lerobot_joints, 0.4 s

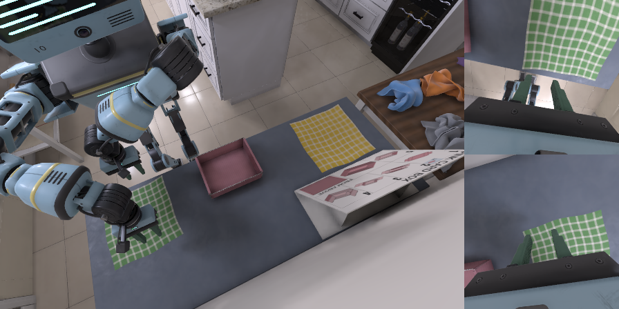R joints 141 15 -123 81 100 -60 62, 631 -88 120, 30 0 -95, 1 -100 1, 40. L joints 149 -6 -114 99 113 -63 94, 399 -88 123, 9 0 -100, 0 -100 0, 40. Torso joints 377. Base. Camera 820 156 819, -43 13 -89, 41 91 -6
{"right_j1.pos": 141.0, "right_j2.pos": 14.6, "right_j3.pos": -122.6, "right_j4.pos": 81.0, "right_j5.pos": 100.1, "right_j6.pos": -60.0, "right_j7.pos": 62.0, "right_grip.pos": 36, "left_j1.pos": 148.8, "left_j2.pos": -6.0, "left_j3.pos": -113.6, "left_j4.pos": 98.8, "left_j5.pos": 112.9, "left_j6.pos": -62.7, "left_j7.pos": 93.9, "left_grip.pos": 36, "t1.pos": 377.5, "forward.pos": 0.0, "left.pos": 0.0, "turn_left.pos": 0.0}

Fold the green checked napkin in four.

{"right_j1.pos": 141.0, "right_j2.pos": 14.5, "right_j3.pos": -122.6, "right_j4.pos": 80.9, "right_j5.pos": 100.1, "right_j6.pos": -60.0, "right_j7.pos": 62.0, "right_grip.pos": 36, "left_j1.pos": 148.8, "left_j2.pos": -5.9, "left_j3.pos": -113.6, "left_j4.pos": 99.0, "left_j5.pos": 112.9, "left_j6.pos": -62.7, "left_j7.pos": 93.9, "left_grip.pos": 36, "t1.pos": 377.5, "forward.pos": 8.3, "left.pos": -42.4, "turn_left.pos": 0.1}
